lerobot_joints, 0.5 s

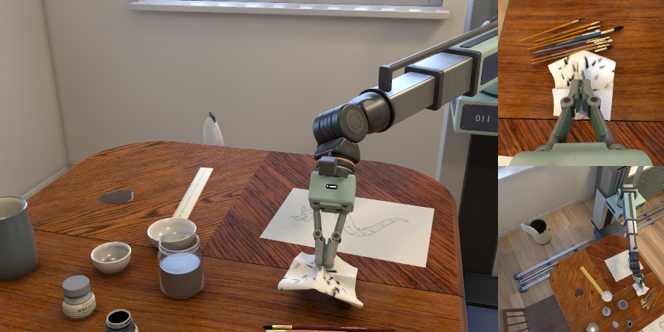R joints 31 86 113 134 30 -50 136, 817 -354 826, 71 2 -71, 3 -100 0, 3. Torso joints 545. Camera 1564 -257 1311, -88 -26 -40, -28 96 -1
{"j1.pos": 30.7, "j2.pos": 86.1, "j3.pos": 112.7, "j4.pos": 134.3, "j5.pos": 29.8, "j6.pos": -50.1, "j7.pos": 135.6, "grip.pos": 3, "t1.pos": 544.9}

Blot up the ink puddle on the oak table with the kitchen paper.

{"j1.pos": 32.6, "j2.pos": 90.3, "j3.pos": 113.5, "j4.pos": 134.8, "j5.pos": 29.6, "j6.pos": -54.6, "j7.pos": 136.1, "grip.pos": 0, "t1.pos": 544.9}
